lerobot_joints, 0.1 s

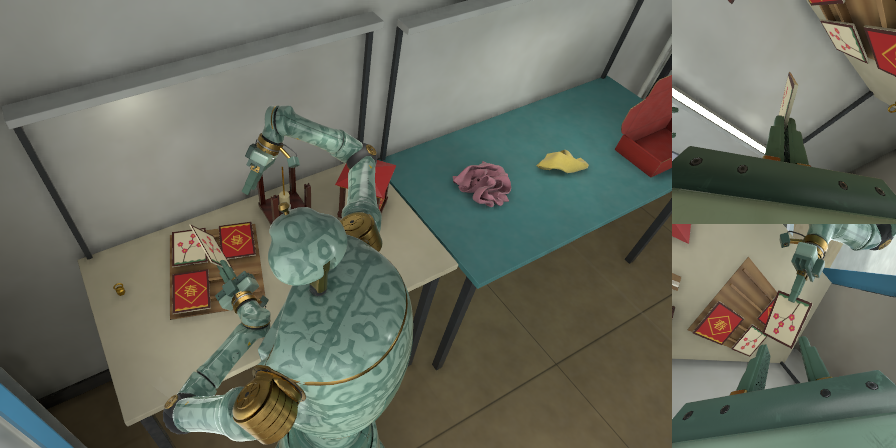R joints 72 72 -31 116 151 -114 79, 395 -290 401, 24 52 -82, -17 86 49, 40. L joints 51 10 -96 109 -25 -79 -38, 417 -135 209, 83 -55 7, 50 70 -51, 3. Torso joints 388. Base. Camera -204 544 1445, 24 -60 -77, -91 -41 3
{"right_j1.pos": 71.8, "right_j2.pos": 72.2, "right_j3.pos": -31.1, "right_j4.pos": 116.0, "right_j5.pos": 150.9, "right_j6.pos": -114.4, "right_j7.pos": 79.5, "right_grip.pos": 36, "left_j1.pos": 51.4, "left_j2.pos": 9.9, "left_j3.pos": -95.5, "left_j4.pos": 109.2, "left_j5.pos": -25.5, "left_j6.pos": -79.2, "left_j7.pos": -37.9, "left_grip.pos": 3, "t1.pos": 388.2, "forward.pos": 0.0, "left.pos": 0.0, "turn_left.pos": 0.0}

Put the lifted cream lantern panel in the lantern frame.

{"right_j1.pos": 75.9, "right_j2.pos": 65.1, "right_j3.pos": -29.6, "right_j4.pos": 114.8, "right_j5.pos": 151.3, "right_j6.pos": -109.9, "right_j7.pos": 81.2, "right_grip.pos": 36, "left_j1.pos": 55.6, "left_j2.pos": 9.3, "left_j3.pos": -100.7, "left_j4.pos": 105.5, "left_j5.pos": -34.2, "left_j6.pos": -84.4, "left_j7.pos": -41.5, "left_grip.pos": 0, "t1.pos": 387.6, "forward.pos": 0.0, "left.pos": 0.0, "turn_left.pos": 0.0}
